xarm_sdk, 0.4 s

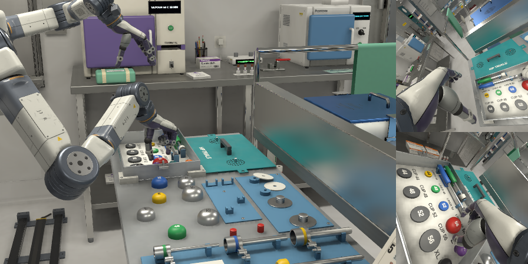R 507 -177 49, 0 0 -100, 95 32 0, 34, tips 15 13 124, 15 80 125, 6 44 69, -10 41 61, -21 40 55. L 520 32 293, 0 0 -100, -100 0 0, 96, tips 15 12 123, 21 -106 124, 4 -106 125, -13 -107 122, -28 -104 102. Base. Camera -30 -1433 526, 45 85 -29, 88 -47 -1
right.set_servo_cartesian([506.8, -177.4, 48.7, 179.8, 0.1, 108.7])
right.set_gripper_position(300)
right.move_thumb(15.0, 13.2, 124.1)
right.move_index(15.2, 80.1, 125.4)
right.move_middle(6.4, 44.1, 69.2)
right.move_ring(-9.8, 41.0, 60.8)
right.move_little(-21.3, 39.6, 55.1)
left.set_servo_cartesian([520.4, 31.5, 292.9, 180.0, -0.1, -89.9])
left.set_gripper_position(850)
left.move_thumb(15.1, 12.0, 123.1)
left.move_index(21.1, -105.6, 124.2)
left.move_middle(4.0, -106.2, 125.3)
left.move_ring(-12.5, -106.9, 121.5)
left.move_little(-28.1, -104.4, 102.2)
base.move(0.0, 0.0, 0.0)

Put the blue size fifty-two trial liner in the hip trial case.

right.set_servo_cartesian([481.0, -232.1, 79.8, 179.8, 0.3, 93.0])
right.set_gripper_position(315)
right.move_thumb(15.0, 12.9, 124.1)
right.move_index(15.2, 81.4, 125.4)
right.move_middle(6.5, 43.1, 74.1)
right.move_ring(-9.7, 39.5, 64.6)
right.move_little(-21.3, 38.5, 58.7)
left.set_servo_cartesian([520.0, 31.4, 293.0, 180.0, -0.1, -89.9])
